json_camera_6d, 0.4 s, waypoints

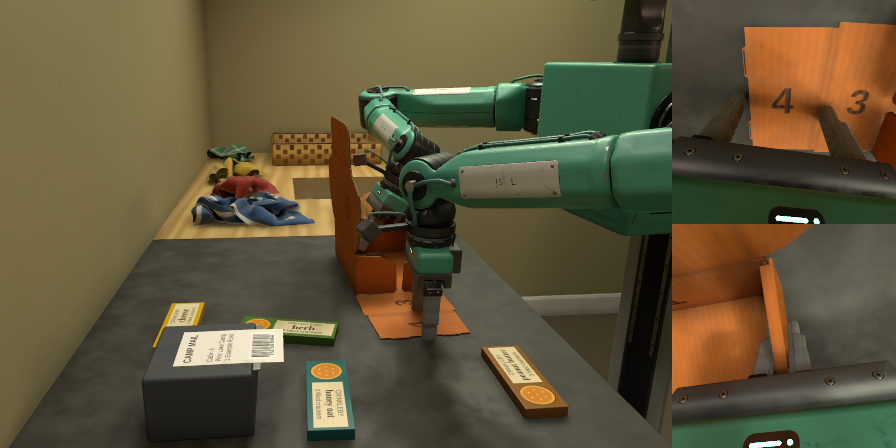R 52 38 1144, -51 85 16, -16 -28 95, 9. L 130 138 838, -1 95 33, -3 -33 95, 80. Base. Camera 382, 0 -96 -28
{"right": {"position": [0.052, 0.038, 1.144], "rotation": [-0.847, -0.457, -0.273, -0.156, -0.277, 0.948], "gripper": 0.009}, "left": {"position": [0.130, 0.138, 0.838], "rotation": [-1.000, -0.005, -0.029, -0.026, -0.326, 0.945], "gripper": 0.080}, "base": [0.000, 0.000, 0.000]}

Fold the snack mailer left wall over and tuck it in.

{"right": {"position": [0.051, 0.042, 1.145], "rotation": [-0.838, -0.471, -0.275, -0.155, -0.279, 0.948], "gripper": 0.000}, "left": {"position": [0.128, 0.133, 0.848], "rotation": [-1.000, -0.007, -0.028, -0.024, -0.341, 0.940], "gripper": 0.080}, "base": [0.000, 0.000, 0.000]}
